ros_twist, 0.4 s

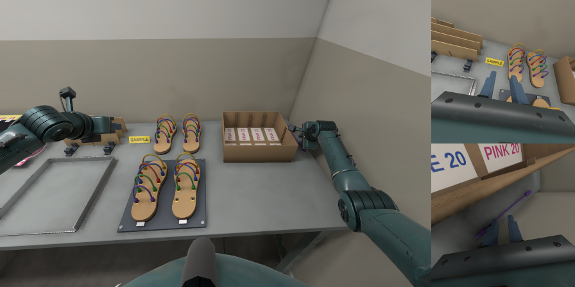R 692 -451 35, 63 -17 -75, 75 -12 65, 21. L 591 306 216, 80 -7 -60, -5 -100 5, 31. Base. Camera 113 -6 541, 75 -5 -66, -7 -100 0

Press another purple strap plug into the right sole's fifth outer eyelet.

right_twist: {linear: {x: -0.001, y: -0.001, z: -0.025}, angular: {x: 0.00, y: 0.00, z: 0.00}}
right_gripper: {position: 0.021}
left_twist: {linear: {x: 0.000, y: 0.000, z: 0.000}, angular: {x: 0.00, y: 0.00, z: 0.00}}
left_gripper: {position: 0.031}
cmd_vel: {linear: {x: 0.000, y: 0.000}, angular: {z: 0.000}}
